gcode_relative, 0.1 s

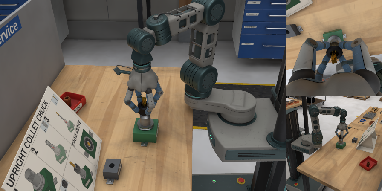R 434 108 140, 1 0 -100, -90 -43 -1, 43, tips 0 -30 156, 31 0 157, 0 31 157, -30 0 157. Base. Camera 381 1015 834, 5 -81 -58, -100 -2 -5

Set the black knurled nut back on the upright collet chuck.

G91 G1 X0.5 Y0.1 Z-3.6 A0.0 B0.0 C0.0 S27.6
